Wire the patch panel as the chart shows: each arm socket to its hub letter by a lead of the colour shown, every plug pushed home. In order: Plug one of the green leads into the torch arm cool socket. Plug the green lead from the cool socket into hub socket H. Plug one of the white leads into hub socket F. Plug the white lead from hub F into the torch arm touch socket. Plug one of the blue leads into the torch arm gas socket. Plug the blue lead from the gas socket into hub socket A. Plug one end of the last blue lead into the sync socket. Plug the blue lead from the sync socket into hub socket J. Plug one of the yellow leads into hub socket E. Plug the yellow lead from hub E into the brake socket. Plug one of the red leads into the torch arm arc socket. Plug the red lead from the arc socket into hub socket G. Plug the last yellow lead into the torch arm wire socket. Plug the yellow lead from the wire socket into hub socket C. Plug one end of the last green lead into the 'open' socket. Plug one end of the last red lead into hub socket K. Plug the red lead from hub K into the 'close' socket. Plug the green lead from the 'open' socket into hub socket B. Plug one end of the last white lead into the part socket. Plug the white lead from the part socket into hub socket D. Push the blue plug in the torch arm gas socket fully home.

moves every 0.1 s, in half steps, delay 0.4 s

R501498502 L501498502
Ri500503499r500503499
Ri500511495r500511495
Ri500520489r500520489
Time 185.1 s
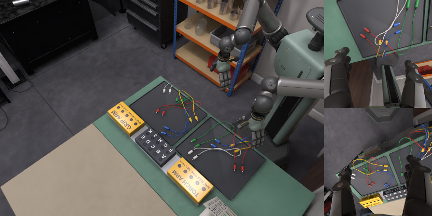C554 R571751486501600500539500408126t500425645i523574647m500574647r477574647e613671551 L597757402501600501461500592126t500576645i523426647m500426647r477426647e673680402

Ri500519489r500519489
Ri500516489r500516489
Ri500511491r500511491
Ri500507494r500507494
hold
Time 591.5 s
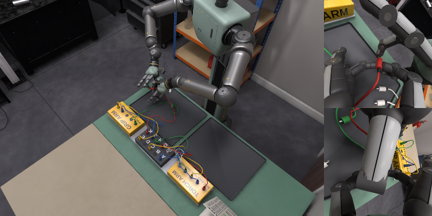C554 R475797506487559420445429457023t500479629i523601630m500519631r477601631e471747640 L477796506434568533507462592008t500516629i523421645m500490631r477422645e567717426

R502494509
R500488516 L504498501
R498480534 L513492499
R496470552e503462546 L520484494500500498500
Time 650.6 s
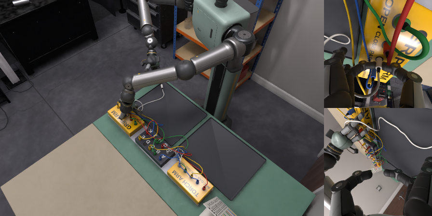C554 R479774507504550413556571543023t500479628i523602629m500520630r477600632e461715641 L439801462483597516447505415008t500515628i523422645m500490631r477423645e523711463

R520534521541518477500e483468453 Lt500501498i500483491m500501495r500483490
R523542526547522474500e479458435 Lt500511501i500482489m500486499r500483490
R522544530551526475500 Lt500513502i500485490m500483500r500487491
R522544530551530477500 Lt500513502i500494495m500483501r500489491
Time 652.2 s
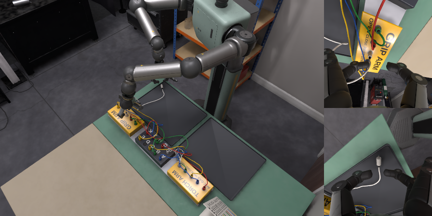C554 R491803527505600498598495520023t500479628i523602629m500520630r477600632e458702587 L440781451482598497448488416036t500527629i523400632m500474631r477398629e527696457

L503498503
hold
R502500500
R503508503500494500500e501500496
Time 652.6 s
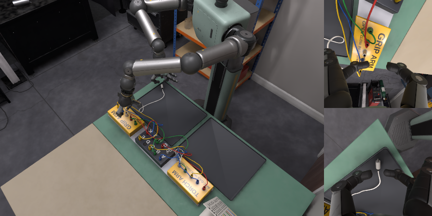C554 R492804528505600501598495518023t500479628i523602629m500520630r477600632e459702586 L440778449481598493448484416036t500527629i523400632m500474631r477398629e527694458

R505518505500486500500e501506494
R505526505500480500500e502512492
R507532506500480500500
R505536505500484500500
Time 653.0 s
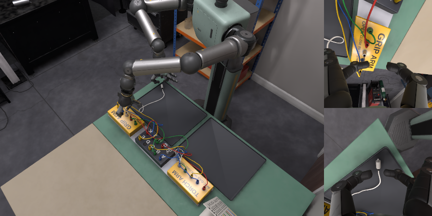C554 R492804528505600501598495519023t500479628i523602629m500520630r477600632e459702586 L440778450481598492448483416036t500527629i523400632m500474631r477398629e527694458

R503536503
R501532502
R504526501
R501516502t500500501
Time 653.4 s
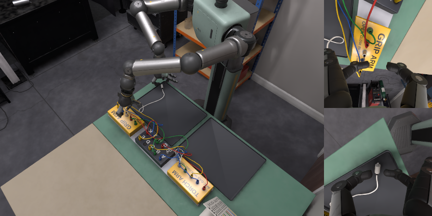C554 R493811529505600502595494532023t500479628i523602629m500520630r477600632e459706584 L440778450481598492448484416036t500527629i523400632m500474631r477398629e527694458

R501510504500500500500
Rt500500502m500497500r500502498
Rt500503500i500497502m500493497r500499500
Rt500506499i500495505m500487495r500497502
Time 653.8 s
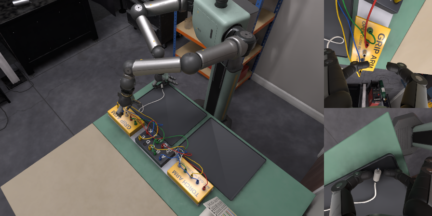C554 R493816528505600502594495534022t500480627i523602629m500519630r477600632e459709583 L440778450481598492448483416036t500527629i523400632m500474631r477398629e527694458

Rt500512496i500494505m500481489r500497503
Rt500515494i500494505m500478486r500497502
Ri500494505m500481488r500497502
Rt500514495i500493505m500479488r500496503
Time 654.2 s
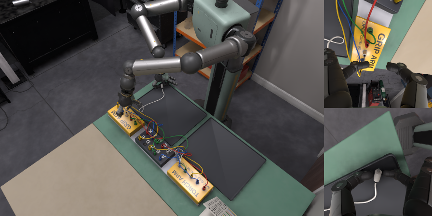C554 R492817528504600502594496534016t500482626i523600631m500515628r477597634e459709584 L440778450481598492448484416036t500527629i523400632m500474631r477398629e527694458

Rt500514494m500478487r500494504
Rt500515494m500477486r500495503
Ri500496502m500477485r500498501
Ri500496502r500496502
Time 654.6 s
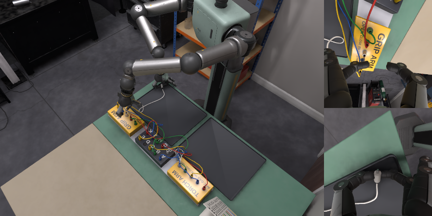C554 R492817528504600502594496534007t500486624i523593637m500511626r477592638e459709584 L440778450481598492448484416036t500527629i523400632m500474631r477398629e527694458

Ri500496502r500495503
Ri500495503r500494504
R503504505
R503498505
R501490504m500476484r500497501 L503494503
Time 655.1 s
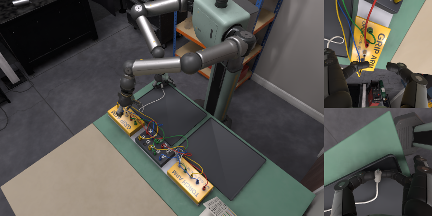C554 R493817529505600502594495534007t500487625i523584642m500511627r477589640e459709584 L440778450481598492448484416036t500527629i523400632m500474631r477398629e527694458

R501478502500500500500 L504468507500510502500
R502466500t500511494i500499500m500479486r500497501 L509444514499526506500
R504452501t500508496m500484490r500494503 L515452530496550509500
R500446498498500500500t500505499i500498501m500489494r500493504 L521474542493572513500
R486458488489494502500t500505498i500497501r500494503 L520484546492580517500
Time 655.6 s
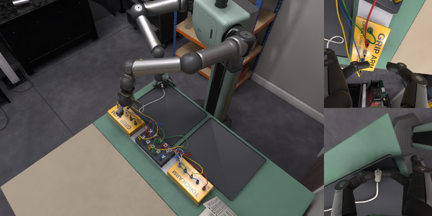C554 R493815529505600502594495534007t500487626i523581644m500511628r477585642e459708584 L440776450481598493445483418036t500527629i523400632m500474631r477398629e528692457

R469472476477486501500i500498501e489482545 L520486546489582520500
R455478465467480500500r500499500 L517486547485580521500
R446476458460478503500t500507496i500499500m500487492r500499500 L517486549482578522500
R444474458456476504500 L519486548479578526500
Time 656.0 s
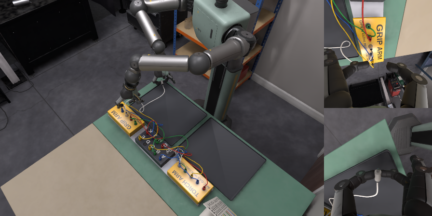C554 R491805528504600498593497536008t500486628i523579645m500511629r477579645e458702588 L443768458469595500415473454036t500527629i523400632m500474631r477398629e538686447

R445470456455476508500t500509495m500485491 L518484545479576528500
R443470453454478510500t500511494m500482489r500501500 L520484546477574529500e534492479
R443472453456478512500t500513492i500501500m500480486 L518486545472572532500e531492483
R441474455456478514500t500514491m500478484 L519492548469572534500e529500482
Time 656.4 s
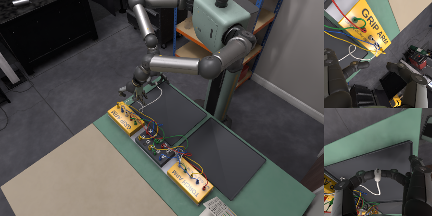C554 R480800518506596472586510550008t500486627i523577645m500511629r477577645e456702603 L446765468456589510412455514036t500527629i523400632m500474631r477398629e548683439

R443472455456480514500t500515490m500476482 L517498547469570536500e524502485
R445472454455482516500 L518500545466566539500e522510485
R445472454457484518500t500516490m500474481 L518510543464562539500e515514487
R452476460461486517500 L513540532473546528500
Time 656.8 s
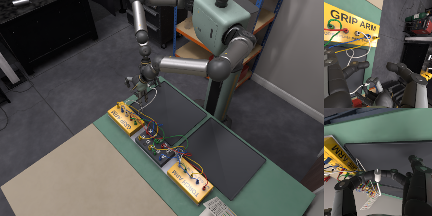C554 R467793507505582443575535557007t500486627i523578645m500511629r477578645e456706618 L450763479445581521447447566036t500527629i523400632m500474631r477398629e556682434

R458480467466490514500 L508564518484528517500
R469486476475494510500 L506560510491514510500
R481490483484496508500 L504540507496508507500
R496492491490498506500t500515492i500499500m500476484r500499500 L505520505
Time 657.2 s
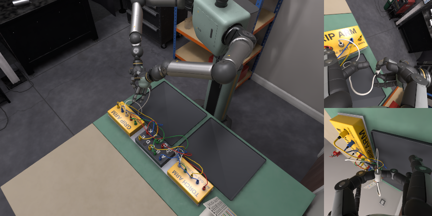C554 R455787497504561421561561550006t500487627i523578645m500511628r477578645e457713624 L453767488436571529496459591036t500527629i523400632m500474631r477398629e559684431

R502496499t500512494i500498501m500480488r500498501 L504504501500502502500
Rt500508497i500496501m500485492r500497501 L504498501
Rt500507497i500498501m500487493
Rr500499500
